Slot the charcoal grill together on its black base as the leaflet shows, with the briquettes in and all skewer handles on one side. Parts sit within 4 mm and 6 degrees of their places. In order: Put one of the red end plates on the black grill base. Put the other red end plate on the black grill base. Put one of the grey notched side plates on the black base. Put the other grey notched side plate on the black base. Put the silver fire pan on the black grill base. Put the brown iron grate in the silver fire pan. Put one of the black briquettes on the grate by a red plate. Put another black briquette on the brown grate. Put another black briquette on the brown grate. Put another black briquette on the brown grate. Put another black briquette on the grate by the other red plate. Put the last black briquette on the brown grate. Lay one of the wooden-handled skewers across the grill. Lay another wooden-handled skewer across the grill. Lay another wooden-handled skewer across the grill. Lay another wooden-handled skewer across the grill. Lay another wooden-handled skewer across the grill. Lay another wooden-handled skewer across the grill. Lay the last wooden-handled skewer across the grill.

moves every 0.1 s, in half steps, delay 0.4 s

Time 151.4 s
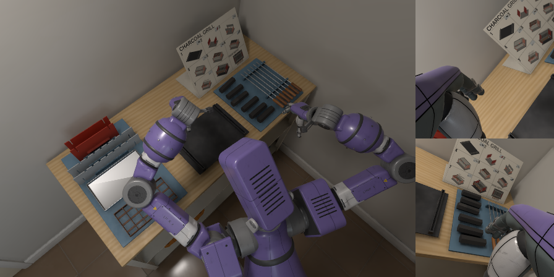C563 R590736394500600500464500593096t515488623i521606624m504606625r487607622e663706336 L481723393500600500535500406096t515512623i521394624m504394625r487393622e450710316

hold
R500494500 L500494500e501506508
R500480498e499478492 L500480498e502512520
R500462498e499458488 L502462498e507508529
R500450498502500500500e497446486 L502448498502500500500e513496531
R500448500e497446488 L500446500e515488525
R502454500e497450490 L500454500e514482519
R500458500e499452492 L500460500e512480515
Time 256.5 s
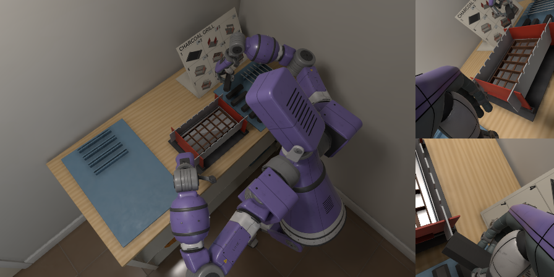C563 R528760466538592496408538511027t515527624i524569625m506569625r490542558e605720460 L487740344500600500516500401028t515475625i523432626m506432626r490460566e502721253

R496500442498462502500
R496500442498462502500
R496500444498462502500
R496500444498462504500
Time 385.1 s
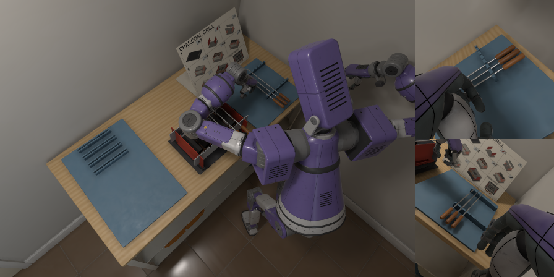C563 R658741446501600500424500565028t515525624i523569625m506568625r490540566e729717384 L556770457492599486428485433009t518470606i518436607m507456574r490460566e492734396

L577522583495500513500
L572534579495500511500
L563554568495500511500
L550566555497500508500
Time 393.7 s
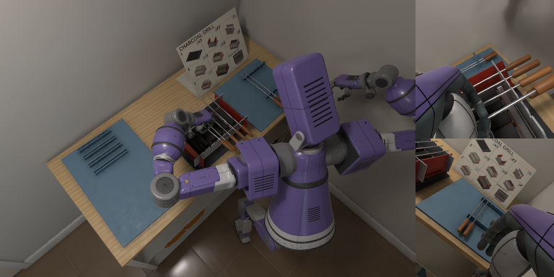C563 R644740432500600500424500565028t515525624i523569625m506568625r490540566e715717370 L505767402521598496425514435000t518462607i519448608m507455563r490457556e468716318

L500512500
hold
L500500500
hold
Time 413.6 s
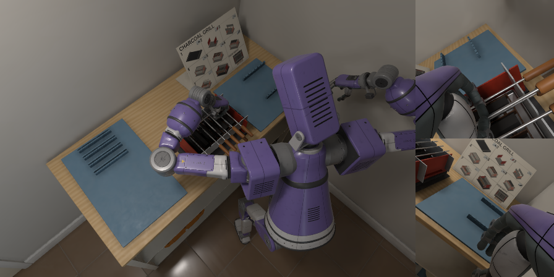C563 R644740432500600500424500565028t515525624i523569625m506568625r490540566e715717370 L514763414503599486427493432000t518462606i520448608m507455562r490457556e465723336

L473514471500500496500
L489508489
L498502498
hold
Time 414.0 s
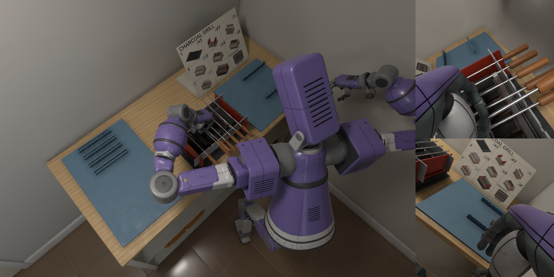C563 R644740431500600500424500565028t515525624i523569625m506568625r490540566e715717370 L500765398510599488427499432000t518462606i520449608m507455562r490457556e469716316

L500500500
L500504500502500504500e501504494
L500510500507500507500e503504490
L500518500511498511500
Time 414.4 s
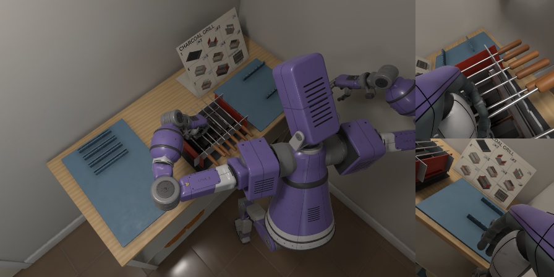C563 R644740432500600500424500565028t515525624i523569625m506568625r490540566e715717370 L497766396511599488427500432000t518462606i520449608m507455562r490457556e470716314

L500528500511498511500
L502532498509498507500
L500526498
L500518500
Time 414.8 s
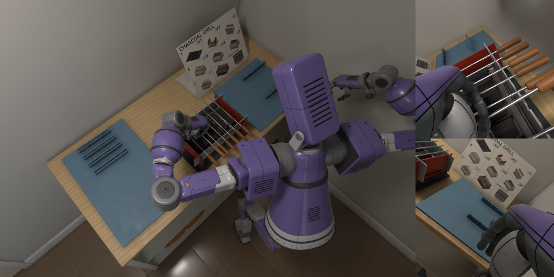C563 R644740432500600500424500565028t515525624i523569625m506568625r490540566e715716369 L497768396508599491427500432000t518462606i520449608m507455562r490457556e470716312

hold
hold
hold
L500498500t501495497i500506496
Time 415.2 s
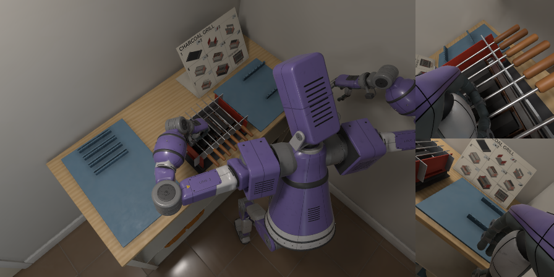C563 R644741432500600500424500565028t515525624i523569625m506568625r490540566e715716369 L497774396504600496428500431000t518462606i520448608m507455562r490457556e471715311

Lt499500500i500501500
Lt500501500i500499500
L500498500t500502500i500498500
L500496500t500502500i500497500
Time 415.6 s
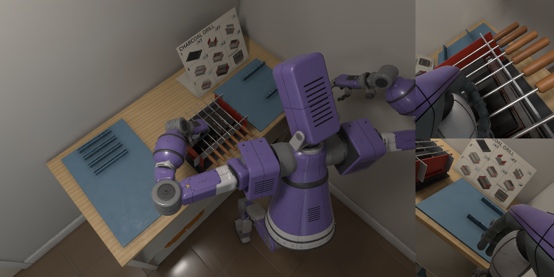C563 R644740432500600500424500565028t515525624i523569625m506568625r490540566e715716369 L497774396504600496428500431000t518462606i520448608m507455562r490457556e471715311

L500494500t500503500i500496500m500500501
L500482500t500508502i499490500m500501505r500502504
L500464500t500506501m500501506r500503506
L504440500500492502500t500503500m500500506r500503507
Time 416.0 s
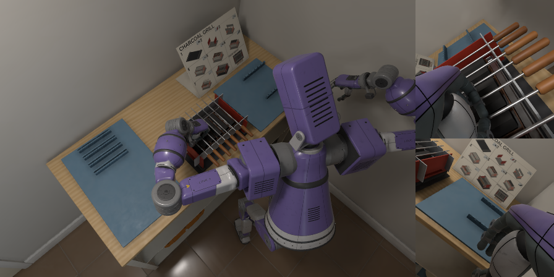C563 R644740432500600500424500565028t515525624i523569625m506568625r490540566e715716369 L497774396504600496428500431000t518464606i519447608m507455562r490457556e471715311

L508420501500486502500i499498500m500500506r500501505
L514406503502478502500m500500505r500500504
L516402502502474502500m500501504
L518400502502470502500e500504502
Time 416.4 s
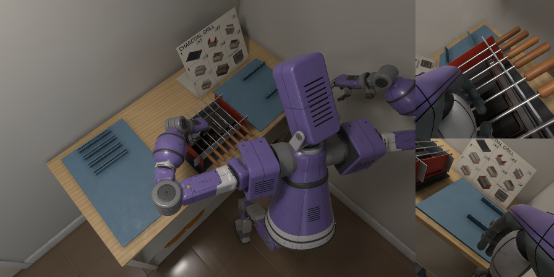C563 R644740432500600500424500565028t515525624i523569625m506568625r490540566e715716369 L497769396504600496428500430009t517470607i518438608m507456567r490459561e472715310

L519404504500470502500
L519408504500470502500
L519412504502470502500
L514432503502476502500
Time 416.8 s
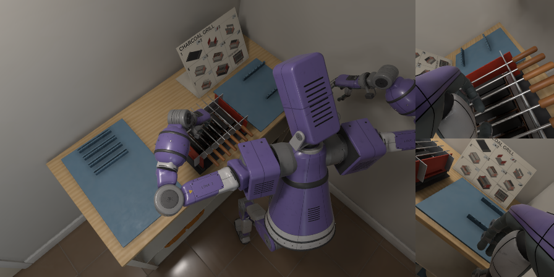C563 R644740432500600500424500565028t515525624i523569625m506568625r490540566e715716370 L500749396502600498441500419008t517470606i518437608m507456573r490460566e472714308

L510452501500484502500
L504474502500492500500
hold
L500500500
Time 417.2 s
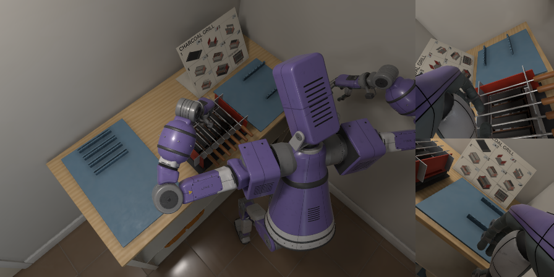C563 R644740432500600500424500565028t515525624i523569625m506568625r490540566e715717370 L504730397500600500459500409008t517470606i518437608m507457574r490460566e470715314

hold
hold
hold
hold
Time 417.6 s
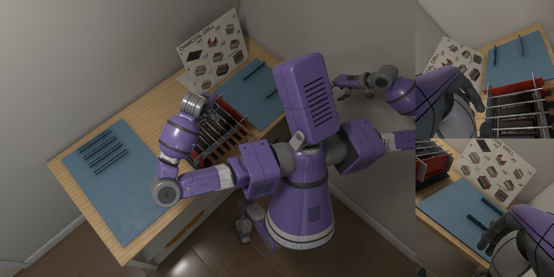C563 R644740432500600500424500565028t515525624i523569625m506568625r490540566e715717370 L505725397500600500464500407008t517470606i518436608m507457574r490460566e469715317

hold
hold
hold
hold
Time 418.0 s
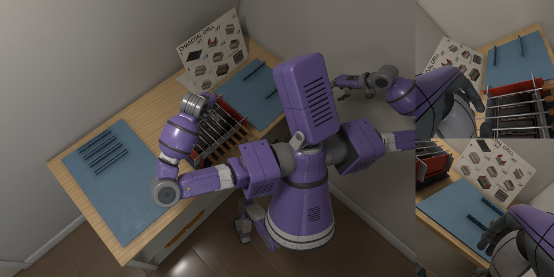C563 R644740432500600500424500565028t515525624i523569625m506568625r490540566e715717370 L505726397500600500464500407008t517470606i518436608m507457574r490460566e469715317

hold
hold
hold
hold
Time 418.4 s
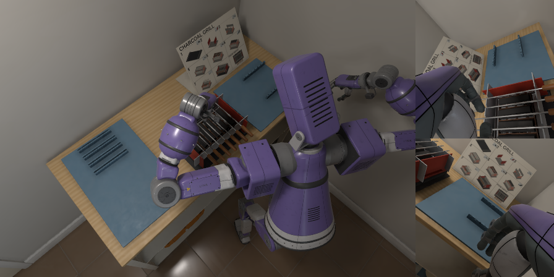C563 R644740432500600500424500565028t515525624i523569625m506568625r490540566e715717370 L505726397500600500464500407008t517470606i518436608m507457574r490460566e469715317

done
